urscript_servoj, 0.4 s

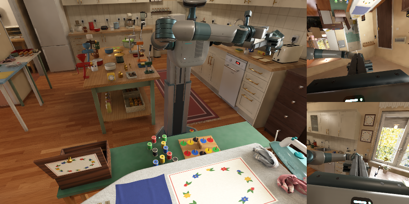R joints 110 17 -99 101 29 29 -103, 464 238 1465, -34 94 -1, 94 34 0, 2. L joints 43 72 -27 134 126 -27 149, 491 166 1386, 35 -94 -3, 94 35 0, 2. Torso joints 844. Base. Camera 1242 -607 1633, -82 21 -54, 27 96 -3
servoj([1.9250, 0.2969, -1.7360, 1.7617, 0.5118, 0.5106, -1.7929]) # right
rq_move(251) # right
servoj([0.7451, 1.2587, -0.4640, 2.3420, 2.1958, -0.4770, 2.6017]) # left
rq_move(251) # left
set_torso([0.844])
set_base([0.000, 0.000, 0.0000])

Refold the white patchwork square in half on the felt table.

servoj([1.9261, 0.2984, -1.7247, 1.7550, 0.5169, 0.5153, -1.7884]) # right
rq_move(255) # right
servoj([0.6893, 1.2433, -0.4380, 2.3447, 2.2235, -0.4521, 2.5482]) # left
rq_move(249) # left
